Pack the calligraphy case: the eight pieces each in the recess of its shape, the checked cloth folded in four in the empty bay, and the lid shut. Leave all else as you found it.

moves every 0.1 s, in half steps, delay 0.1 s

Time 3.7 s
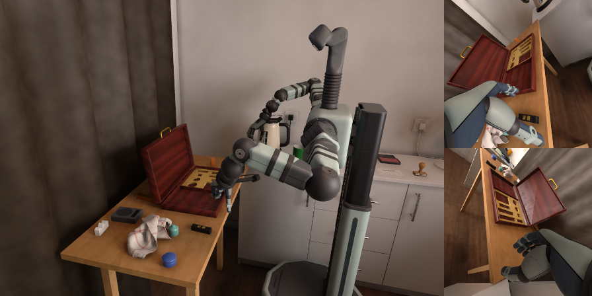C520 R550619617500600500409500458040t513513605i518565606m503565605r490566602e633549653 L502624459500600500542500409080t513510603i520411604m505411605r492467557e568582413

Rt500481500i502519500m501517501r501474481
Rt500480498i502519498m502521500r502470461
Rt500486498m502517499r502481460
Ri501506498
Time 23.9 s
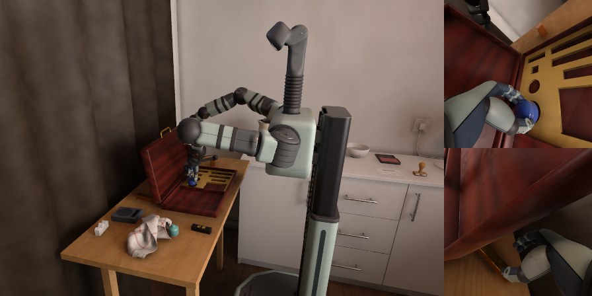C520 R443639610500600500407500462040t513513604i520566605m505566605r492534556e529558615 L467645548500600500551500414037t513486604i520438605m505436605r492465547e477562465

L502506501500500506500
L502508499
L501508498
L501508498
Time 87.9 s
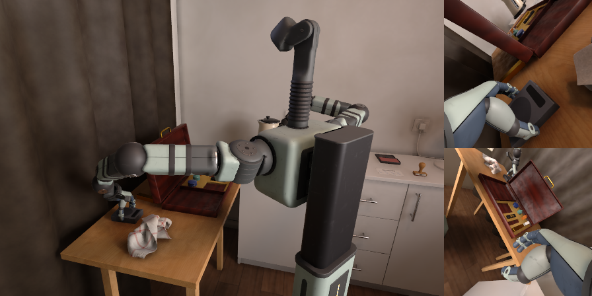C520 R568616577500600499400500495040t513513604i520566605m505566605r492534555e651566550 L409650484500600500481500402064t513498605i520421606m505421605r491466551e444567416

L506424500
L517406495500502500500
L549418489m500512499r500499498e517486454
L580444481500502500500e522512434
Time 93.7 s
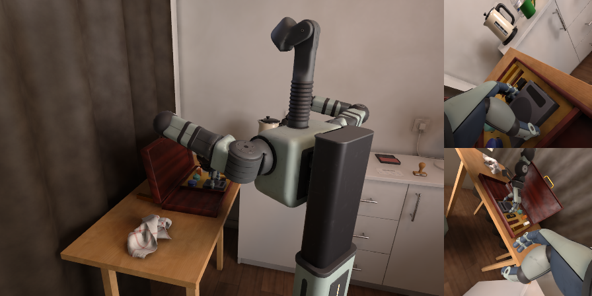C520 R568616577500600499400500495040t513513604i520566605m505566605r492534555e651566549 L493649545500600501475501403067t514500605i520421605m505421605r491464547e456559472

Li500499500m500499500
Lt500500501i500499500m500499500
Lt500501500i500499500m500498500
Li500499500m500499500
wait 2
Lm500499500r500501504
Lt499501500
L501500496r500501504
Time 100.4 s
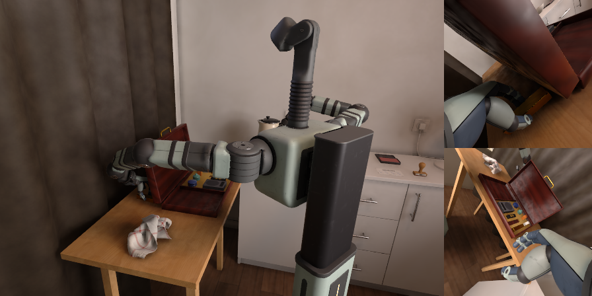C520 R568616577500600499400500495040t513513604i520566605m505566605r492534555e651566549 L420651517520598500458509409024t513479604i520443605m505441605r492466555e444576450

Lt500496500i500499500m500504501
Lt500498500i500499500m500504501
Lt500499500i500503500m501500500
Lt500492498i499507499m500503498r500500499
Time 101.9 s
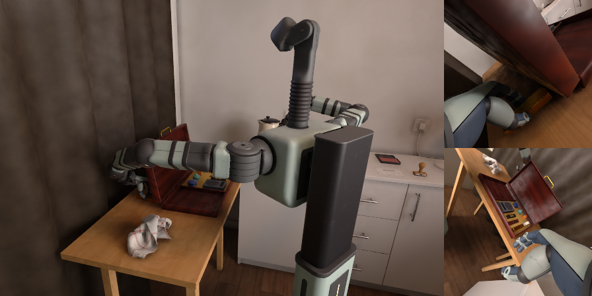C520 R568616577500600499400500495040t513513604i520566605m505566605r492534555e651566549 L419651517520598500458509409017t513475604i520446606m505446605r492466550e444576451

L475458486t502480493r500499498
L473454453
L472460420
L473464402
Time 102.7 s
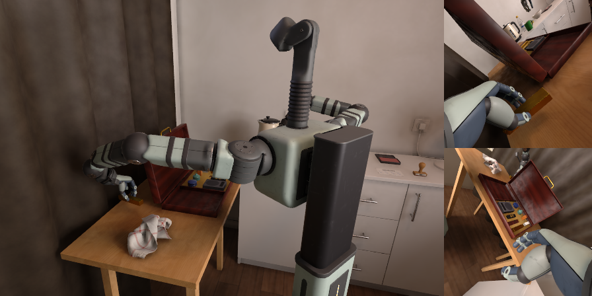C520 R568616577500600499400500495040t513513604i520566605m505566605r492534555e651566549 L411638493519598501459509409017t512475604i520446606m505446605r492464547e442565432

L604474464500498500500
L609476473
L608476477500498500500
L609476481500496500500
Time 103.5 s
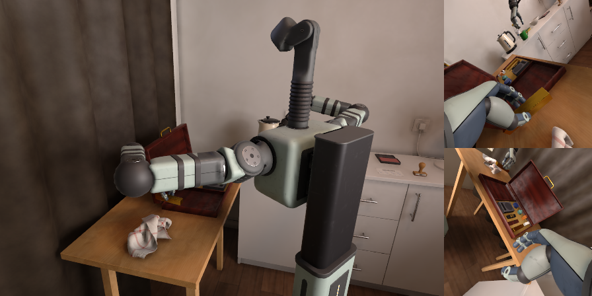C520 R568616576500600499400500495040t513513604i520566605m505566605r492534555e651566550 L454630482519598502464509407017t512475604i520446606m505446605r492464547e451569396

L559498590500496500500
L549502598
L548502599501498498500
L546500600502496499500e488474615
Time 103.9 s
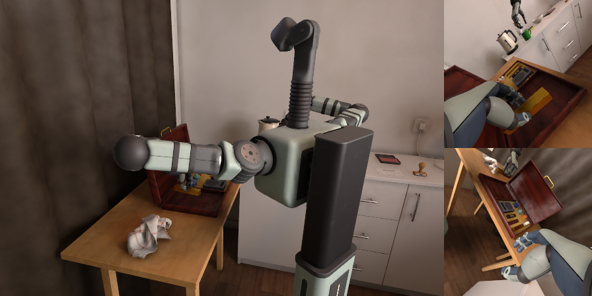C520 R568617577500600499400500495040t513513604i520566605m505566605r492534555e651566550 L467630500519598502467508406017t512475604i520446606m505446605r492464547e446558412

L544500602e495486618
L546502601502496499500
L546502601
L546502601500496500500
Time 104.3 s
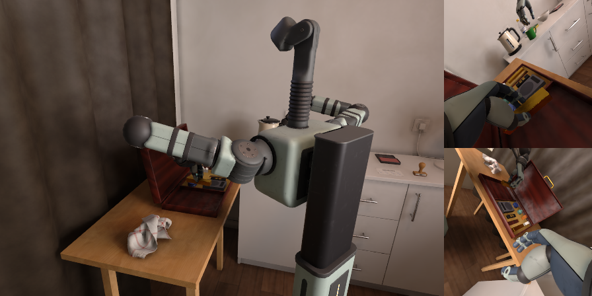C520 R568616577500600499400500495040t513513604i520566605m505566605r492534555e651566549 L477631522519598502469508405017t512475604i520446606m505446605r492464547e445554437

L546500601
L546500600502496499500
L543502598
L543506596502496499500t504480493m500509496e544526592
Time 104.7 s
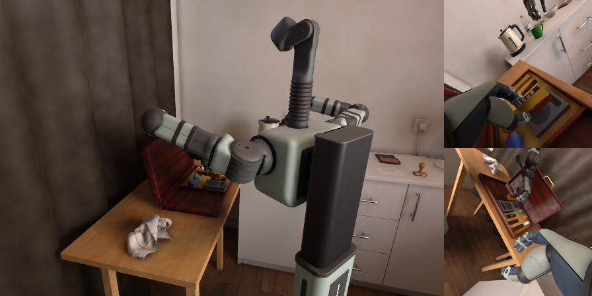C520 R568617577500600499400500495040t513513604i520566605m505566605r492534555e651566549 L487632545519598503472508404017t512475604i520446606m505446605r492464547e451553461

L542512592
L532528572500496500500
L522542550
L511548524502498501500
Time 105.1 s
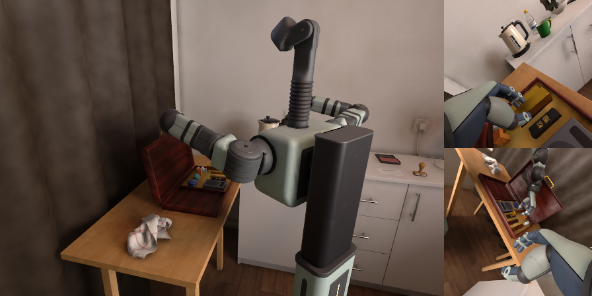C520 R569617577500600499400500495040t513513604i520566605m505566605r492534555e651566549 L496636565520598503474508404017t513475604i520446606m505446605r492464547e461559479

L502542506
L499524496
L499504496
L499496498
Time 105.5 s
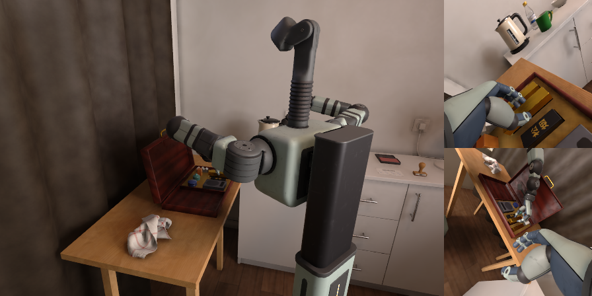C520 R568616577500600499400500495040t513513604i520566605m505566605r492534555e651566549 L498645569519598504475509404017t513475604i520446606m505446605r492464547e464566483

hold
hold
L500498500498500501500
L501500502496500499500
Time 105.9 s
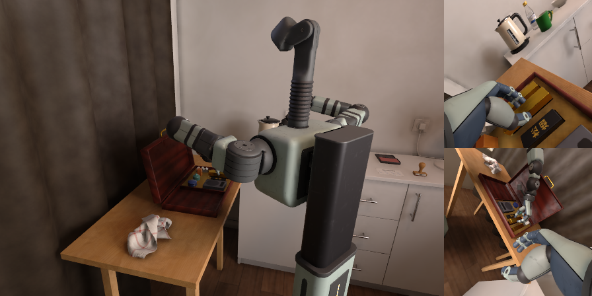C520 R568617577500600499400500495040t513513604i520566605m505566605r492534555e651566549 L498645569519598504475509404017t513475604i520446606m505446605r492464547e464566484

L501502504
L501502502498500501500
L499504498
L499504498
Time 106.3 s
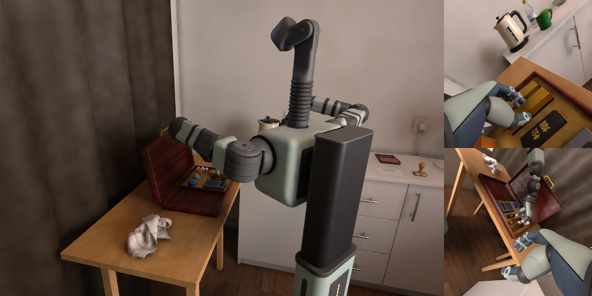C520 R568617577500600499400500495040t513513604i520566605m505566605r492534555e651566549 L498647570519598501475506403017t513475604i520446606m505446605r492464547e466567485

L499504498
L501504496
L501506496
L499504496
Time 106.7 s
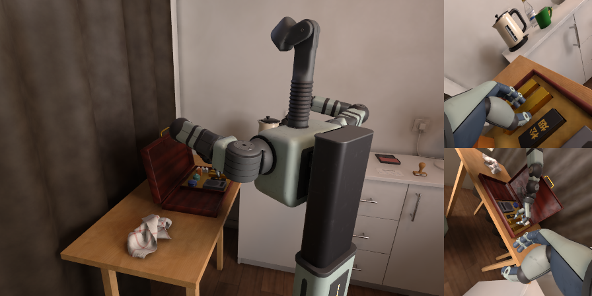C520 R568616577500600499400500495040t513513604i520566605m505566605r492534555e651566549 L498648570519598501475506403017t513475604i520446606m505446605r492464547e466568486

L499500498
hold
L499496498
hold
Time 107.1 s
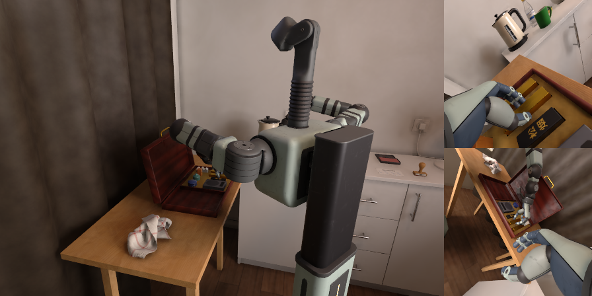C520 R568616577500600499400500495040t513513604i520566605m505566605r492534555e651566549 L498649570519598501475506403017t514475604i520446606m505446605r492464547e466569486

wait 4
L501496496t502481494i498511497m500508497
L501498496t501491498i499505499m500504499
Lt500501500i501500500m499500500
Li500499500m500499500
hold
Lt500500499i500499500m500499500
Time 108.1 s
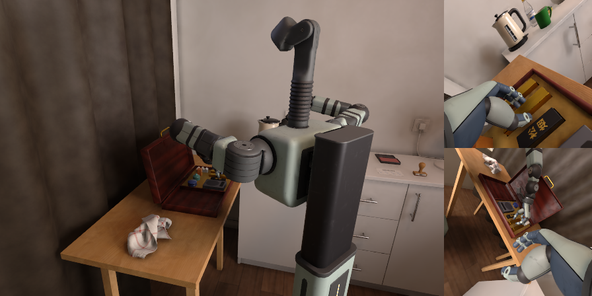C520 R568616577500600499400500495040t513513604i520566605m505566605r492534555e651566549 L498649570519598501475506403020t513478605i520445606m505445605r492464547e466568486

Lt500501500i500498500m500498500
Lt500502500i500497500m500497500
hold
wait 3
R480496495499508498500 L499480498
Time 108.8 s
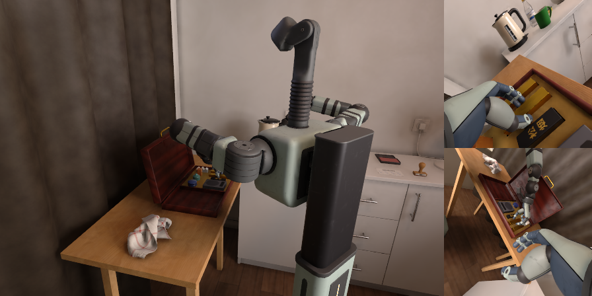C520 R568616577500600499400500495040t513513604i520566605m505566605r492534555e651566549 L498649570519598501475506403025t513480605i520442606m505442605r492464547e466568486

R455494494498516494500 L499456496t500501500m500499500
R433492491499524490500 L491438488496492501500t500505500i500496500m500495500r500501503
R417492491497530490500 L480432479492484502500t500508500i500493499m500492500r500501504
R410492489497534490500 L467438472489478505500r500501504
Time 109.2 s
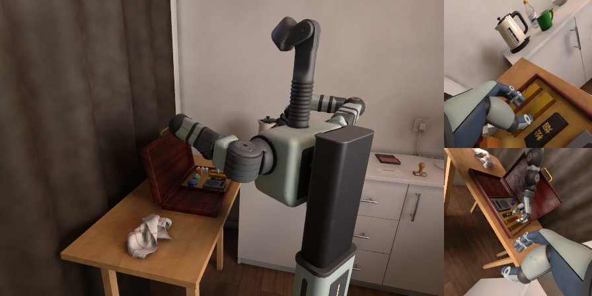C520 R560616576504600498400504506040t513513604i520566605m505566605r492534555e645557553 L497641569518598500477505403027t513481605i520441606m505441605r492464547e465563484

R410492489497534490500 L459448463485474506500t500504500m500497500r500501505
R410490489497534490500 L450450453483470507500i500498500m500499500r500501504
R410490489497534490500 L444448447484468509500r500501504
R410492487497534490500 L437446443484468509500r500500502e489454459
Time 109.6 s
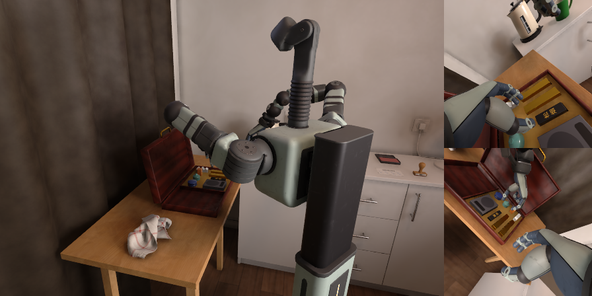C520 R541615575512599493406513531040t513513604i520566605m505566605r492534555e623541559 L488629562515599494496494400040t513487605i520435605m505434605r492466553e464550478

R410492489497534490500e376474500 L434444441483470507500
R412492491497532488500 L434446441483470507500
R418492489497530490500 L437448443483470507500
R437494490498524494500 L445454451483470507500
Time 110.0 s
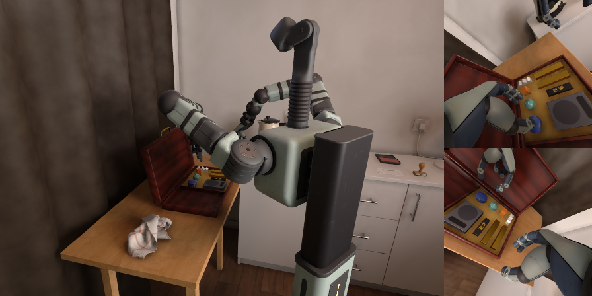C520 R521613573518598487418522552040t513513604i520566605m505566605r492534555e597534558 L474618549512598485520483404040t513487605i520434605m505434605r492466555e462540468

R459496493499516496500 L456466458486472508500
R481496497499508498500 L469486469489480507500
L480500479493490504500
L491504488496496501500
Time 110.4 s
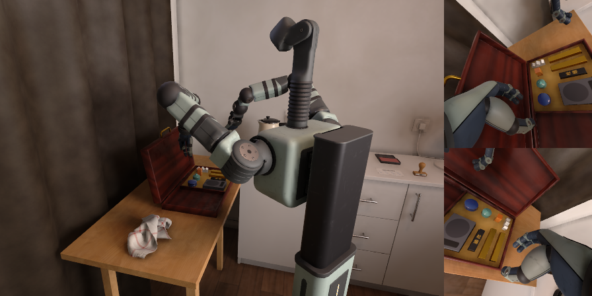C520 R511612571520597484426526562040t513513604i520566605m505566605r492534555e583532555 L464611540511597478540475412040t513487605i520434605m505434605r492466555e463534464

R504500499500500500500
L501500498
hold
hold
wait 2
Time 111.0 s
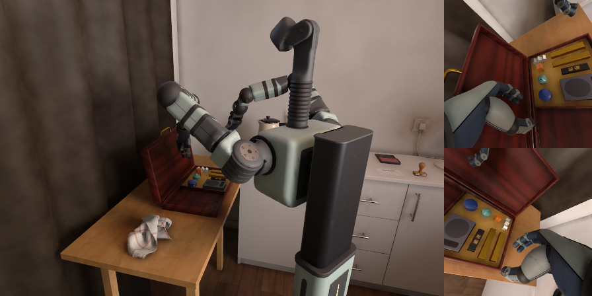C520 R511612571520597484426526563040t513513604i520566605m505566605r492534555e583532555 L462611538511597477542474413040t513487605i520434605m505434605r492466555e463534464

L504500499
hold
L502498499
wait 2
Lt500501500i500499500
Lt499505501i499493502m500496501r500501504
Lt499514500i498488501m499488501r499498523
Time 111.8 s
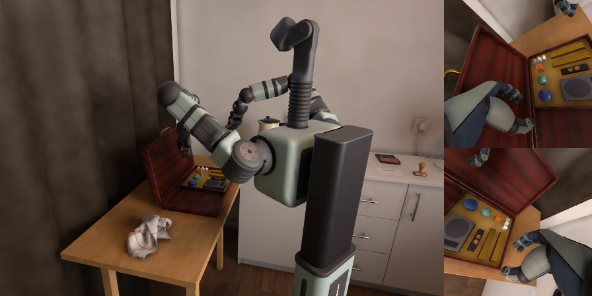C520 R511612571520597484426526563040t513513604i520566605m505566605r492534555e583532555 L462611539511597477542474413041t513487605i520434605m505434605r492466555e463534464

Lt500520499i498481499m498481501r498476543
Lt500519498i498483498m498480500r498452543
Lm499486499r499450526
Lr500468507
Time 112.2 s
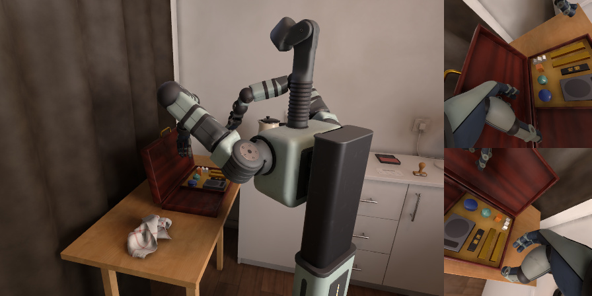C520 R511612571520597484426526563040t513513604i520566605m505566605r492534555e583532555 L462611539511597477542474413080t512508604i518413605m504414606r490438602e463534464

Lm500498499r500484498
Lr500491498
Rt500499500i500501500
Rt500494501i500507501m500504501r500499504
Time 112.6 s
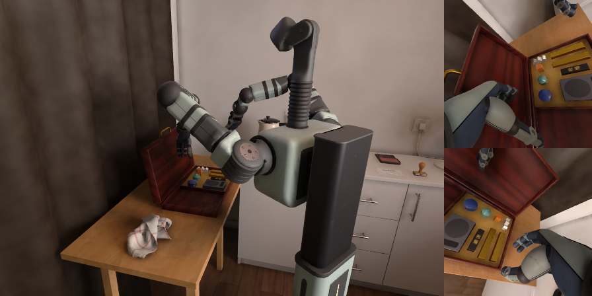C520 R511612571520597484426526562040t513513604i520566605m505566605r492534555e583532555 L462611539511597477542474413080t512511603i518413605m504410605r490412602e463534464

Rt500486501i499513501m499512501r499502522
Rt500480500i498519500m499519501r498524543
Rt500482498i498517498m498520499r497548543
Rr499550526
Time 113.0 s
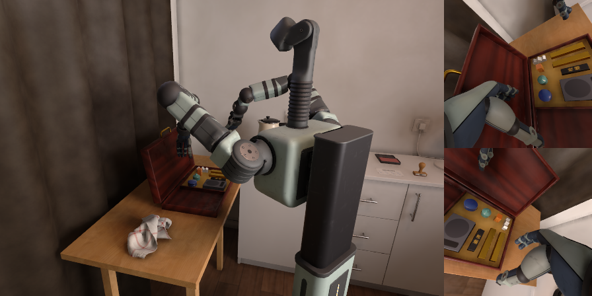C520 R511612571520597484426526562071t512498605i519582606m504580606r491541588e583532555 L462611539511597477542474413080t512511603i518413605m504410605r490410602e463534464

Rr500538506
Rr500516498
Rr500509498
Rr500504499 B499501503
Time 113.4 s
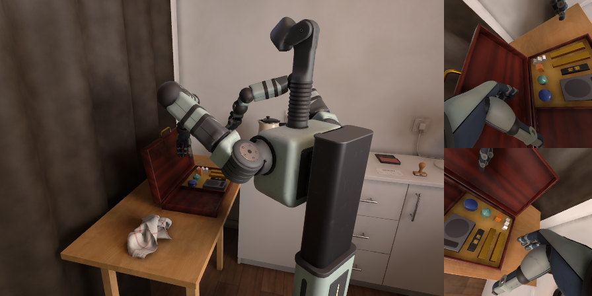C520 R511612571520597484426526562081t512490603i518586605m503589605r490587603e583532555 L462611539511597477542474413080t512511603i518413605m504410605r490410602e463534464

B496503512
B492506524
B487508537
B483511548
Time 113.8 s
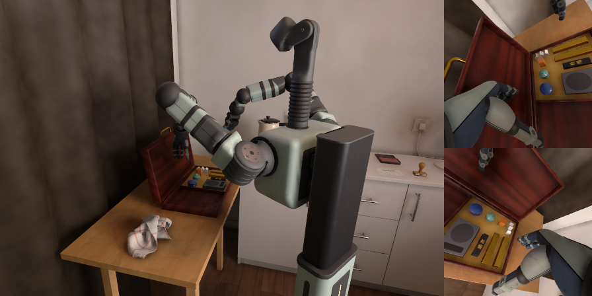C520 R505613566520597484423526559081t512490603i518586605m503589605r490590602e580532554 L458612531512597477546474415080t512511603i518413605m504410605r490410602e463534458

B480513558
B477515565
B475516571
B474516574
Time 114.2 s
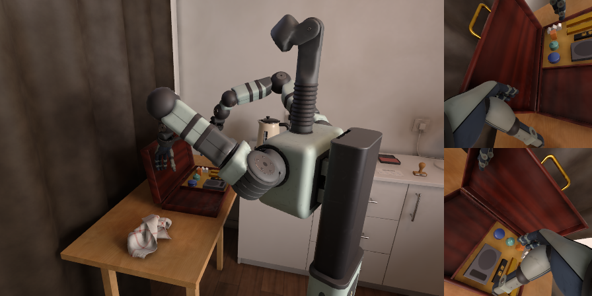C520 R487613541523597489414526544081t512490603i518587605m503589605r490590602e563532544 L447611498516597480561474425080t512511603i518413605m504410605r490410602e464534430

Lr496501501 B474516576
Lr499500500 B474516575
B475516570
B477514564
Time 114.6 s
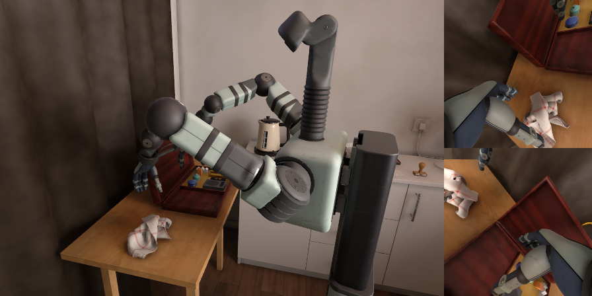C520 R470612507525597494406526523081t512490603i518587605m503589605r490590602e544532527 L441611455521597484576474440080t512511603i517413605m504410605r490410602e473534393

B480512556
B484510547
B488508536
B492506523
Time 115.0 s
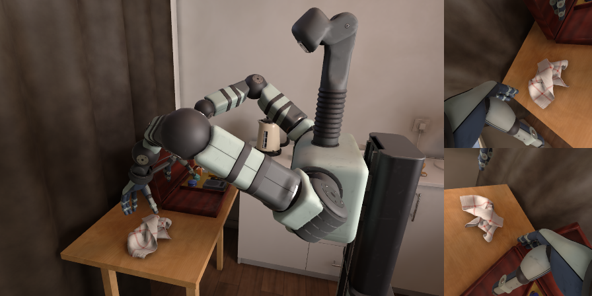C520 R464612480526597498404526508081t512490603i518587605m503589605r490590602e532532511 L443611425523597488585474454080t512511603i517413605m504410605r490410602e486534367

B497503510
hold
hold
hold
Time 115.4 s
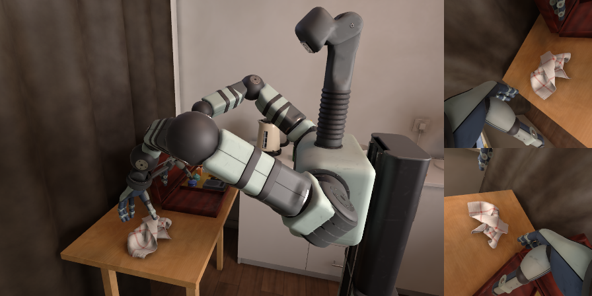C520 R462613476526597499403526505081t512490603i518587605m503589605r490590602e529533507 L444611420523597488586474456080t512511603i517413605m504410605r490410602e490534361

hold
hold
hold
hold
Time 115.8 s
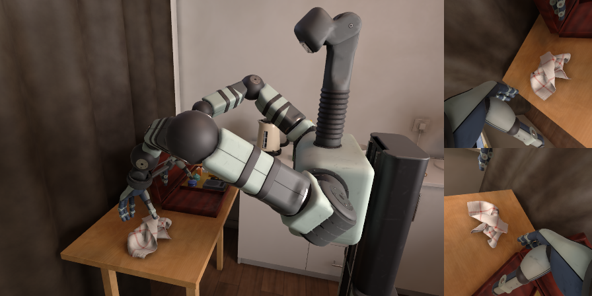C520 R463612476526597499403526505081t512490603i518587605m503589605r490590602e530532507 L444611420523597488586474456080t512511603i517413605m504410605r490410602e490534361

hold
hold
hold
hold
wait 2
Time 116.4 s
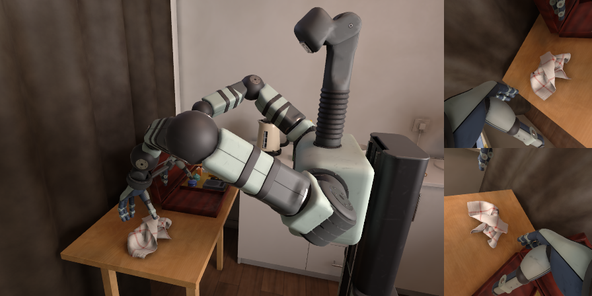C520 R463612476526597499403526505081t512490603i518587605m503589605r490590602e530532507 L444611420523597488586474456080t512511603i517413605m504410605r490410602e490534361

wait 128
R497502495502496499500t500507501i500498500m500497500r500497500 L502502501502508501500t500493501i500502500m500503500r500503500
R489506491501492498500t500510501i500494500m500493500r500493500 L501508504504518501500t500489501i500506500m500506500r500507500
R484512486503488495500t500513501i500491500m500490500r500490500 L499514504505526503500t500487501i500509500m500509500r500510500
R479514485505484495500t500512500i500491499m500489500r500489500 L497516505507532502500t500488500i500509499m500511500r500511500
